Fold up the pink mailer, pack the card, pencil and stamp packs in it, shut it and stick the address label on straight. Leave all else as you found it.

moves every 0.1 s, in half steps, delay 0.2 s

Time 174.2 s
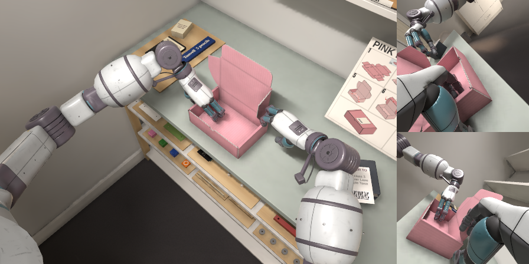C555 R543717399482585549446449567046t521525653i530591655m505591655e542717255 L492738439519597517428502569079t521492653i530392654m506392655e369710403

R472474547486494476500m501501500
R479474558482498479500
R490482567483500483500
R504494563487500489500m500502500
R508500541m500502500
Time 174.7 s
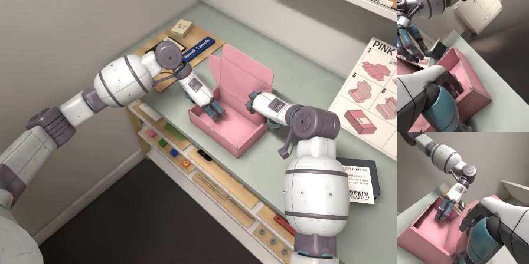C555 R536710410499591540433469567045t521525653i530591655m506590654e544706267 L492738439519597517428502569079t521492653i530392654m506392655e369710403

Li506497501
R505506504m499503501
hold
hold
hold
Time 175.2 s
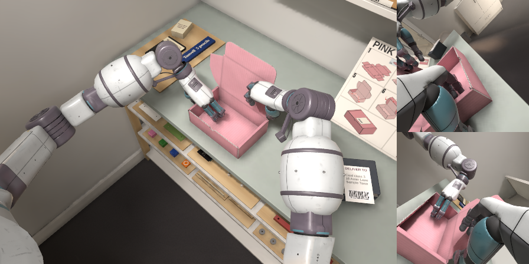C555 R536709416502593537432474568046t521525653i530591655m506592654e542699277 L492738439519597517428502569079t521492653i530392655m506392655e369710403

hold
R504506501
R501508481503500503500
R500514460506500507500 Li507496501
R511524447512500513500m500499500e514546428
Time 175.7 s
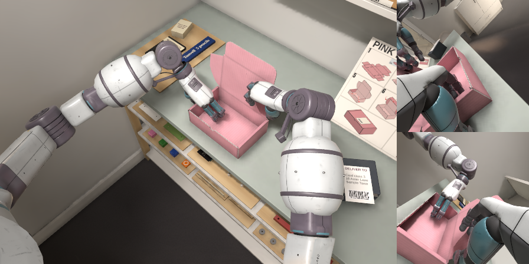C555 R536709416502593537432474568046t521525653i530591655m506592655e542700276 L492738439519597517428502569079t521492653i530392655m506392655e369710403

R520530446517500519500m500499500
R529536455514502524500 Li507497501
R533536469510504525500
R535532479504506523500m500499500
R532526484499508521500
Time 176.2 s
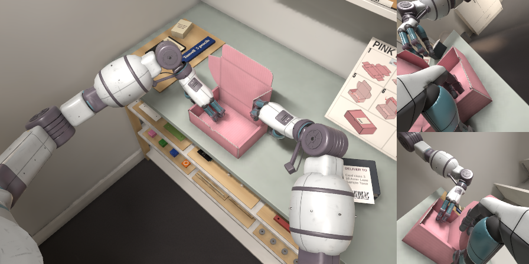C555 R539714402489587548438456565046t521525653i530591655m506592655e544712260 L492738439519597517428502569079t521492653i530392655m506392655e369710403

R522516493
R511510500499502504500
hold
hold
R525504494497502508500
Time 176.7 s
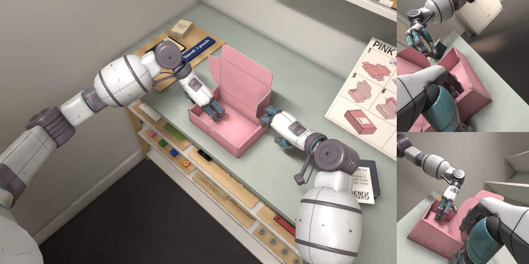C555 R543717398481585549447449567046t521525653i530591655m506591655e542717255 L492738439519597517428502569079t521492653i530392655m506392655e369710403

R548502486497504514500 Li507496500
R558500481496506516500
R550504486494506515500
R520506514497504509500
R484512539
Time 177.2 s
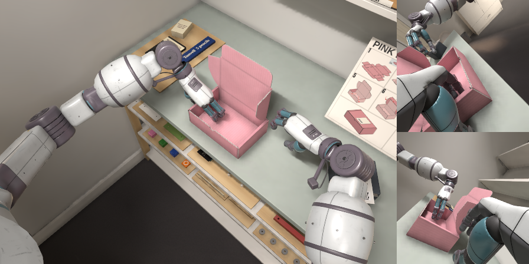C555 R552717394475584548454446570046t521525653i530591655m506591655e543717253 L492738439519597517428502569079t521492653i530392655m506392655e369710403

R461514530501496492500e496502511
R454510509502494482500
R456500509506492479500
R458494523506490479500 Li506498501
R463486531501490475500
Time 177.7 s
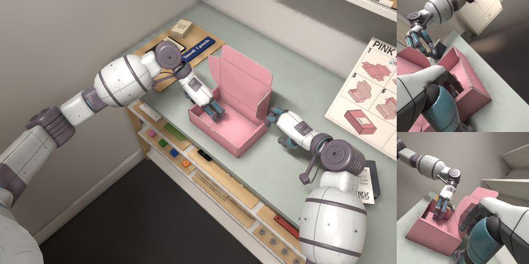C555 R545718398479585548449448569046t521525653i530591655m506591655e543717255 L492738440519597517428502569080t521492653i530391654m506392655e369710403

R469482533493490474500
R473474545486494476500
R478474560480498478500m500501500
R490482567483500483500m500502500
R504494563489500490500
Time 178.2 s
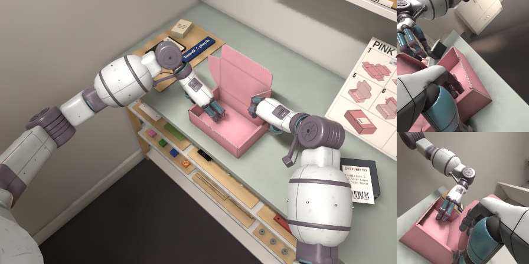C555 R536712407495590543434465566045t521525653i530591655m506590655e544710263 L492738439519597517428502569079t521492653i530392655m506392655e369710403

R509502540493500495500
R506504517m500502500
hold
Rm500502500
hold
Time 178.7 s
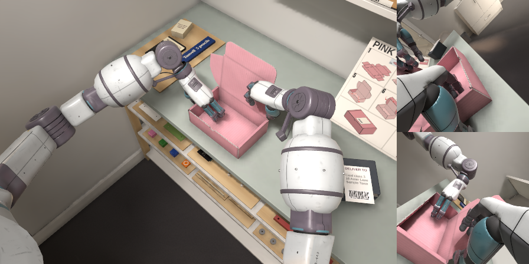C555 R536709417501593536431475568046t521525653i530591655m506591654e542699277 L492738439519597517428502569079t521492653i530392655m506392655e369710403

hold
hold
R504506501 Li507497501
R501508479503500503500e512514468
R501512458508500507500m499501501e517532442
R509522446512500513500e511550429
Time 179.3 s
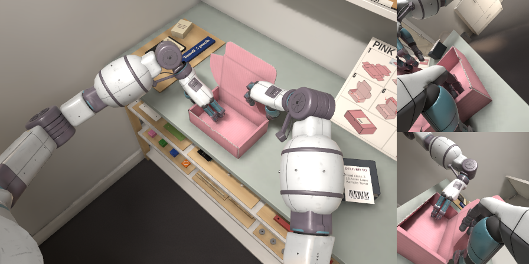C555 R536709416501593537431474568046t521525653i530591655m506592654e542699277 L492738439519597517428502569080t521492653i530391655m506392655e369710403

R519532447517500519500e501562428
R529538457514502524500 Li507498500
R534536470511506528500m500499500
R536530477504508525500
R532526482499506521500
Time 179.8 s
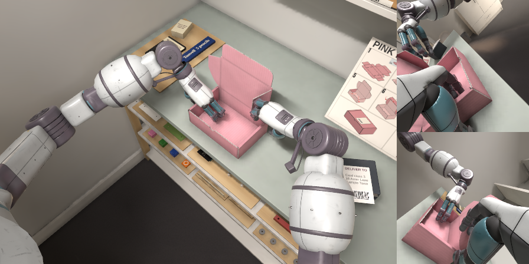C555 R539714402488587548438456565047t521525653i530591655m505593655e544712260 L492738439519597517428502569079t521492653i530392654m506392655e369710403

R521516491498504512500
hold
Li506498502
hold
R502504501 L501540496
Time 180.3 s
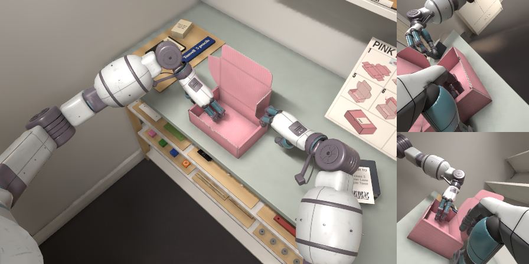C555 R544718399480585549446449567046t521525653i530591655m505592655e542717255 L492738439519597517428502569079t521492653i530392654m506392655e369710403

R488504481 L503506492
R474504461 L505466487
R466502447e507516441 L506428483
R462496448499500497500t500499500i500502500m501501500e507508447 L504406484505502504500t500497500i497496499m500502500
R464498482491498490500t500495500i500505500m501504500e511486487 L497426497496500499500t500494500i495500499m500505500
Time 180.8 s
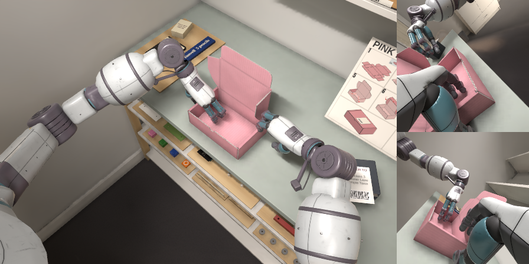C555 R540718393481585549446449567046t521525653i530591655m505592655e543719249 L492734438515597519429498570080t521492653i536390656m506392655e370708404

R467502520483494481500t500492500i500508500m500508500 L490456516489496494500t500491500i495505499m500509500
R470504540477494475500t500489500i499510500m500510500 L482482536483492489500t500489500i497510499m500511500
R472504541477494475500t500489500i499511500m500511500 L476490547476488483500t500489500i499511500m500511500e477504498
R472502535477494475500t500490500i500510500m500509500 L471494549473488480500t500492500i499511500m500505500e474508497
R471500532477496475500 L469494550475488480500t500498500i500511500m500505500
